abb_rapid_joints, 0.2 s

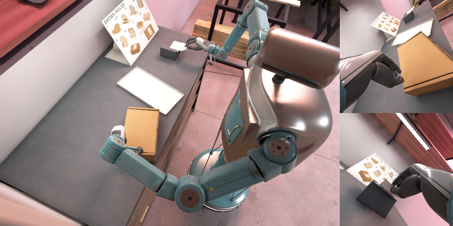R joints 24 99 -86 112 -69 -79 161, 373 -551 98, 81 -24 -53, 51 -15 85, 0, tips 15 42 123, 22 53 125, 4 53 125. L joints 73 29 -50 64 88 -76 -46, 603 162 127, 1 -8 -100, -34 94 -7, 12, tips 15 -33 124, 21 -60 126, 4 -60 126. Torso joints 317. Base. Camera 397 540 957, 2 -56 -83, -99 -12 5
T_ROB_R: MoveAbsJ [24.1,98.6,-86.1,112.4,-69.4,-79.1,160.6], vmax, fine, tool0;
T_ROB_R: g_MoveTo 0.0;
T_ROB_R: Set_thumb [15.3,42.0,123.3];
T_ROB_R: Set_index [21.7,52.5,124.6];
T_ROB_R: Set_middle [3.6,52.9,125.2];
T_ROB_L: MoveAbsJ [72.7,28.9,-49.5,64.1,88.4,-75.8,-46.4], vmax, fine, tool0;
T_ROB_L: g_MoveTo 11.9;
T_ROB_L: Set_thumb [15.4,-33.3,124.3];
T_ROB_L: Set_index [21.0,-60.4,125.6];
T_ROB_L: Set_middle [3.9,-60.1,125.6];
Set_torso [316.6];
Set_base [0.0,0.0,0.0];

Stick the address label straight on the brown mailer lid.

T_ROB_R: MoveAbsJ [23.5,104.3,-86.9,118.4,-69.7,-80.5,160.8], vmax, fine, tool0;
T_ROB_R: Set_thumb [16.3,54.2,118.6];
T_ROB_R: Set_index [20.5,44.6,121.5];
T_ROB_R: Set_middle [4.1,47.6,122.6];
T_ROB_L: MoveAbsJ [72.7,29.0,-49.5,64.4,88.4,-75.8,-46.3], vmax, fine, tool0;
T_ROB_L: Set_thumb [15.6,-33.3,124.4];
T_ROB_L: Set_index [21.0,-60.1,126.1];
T_ROB_L: Set_middle [3.9,-60.0,125.6];
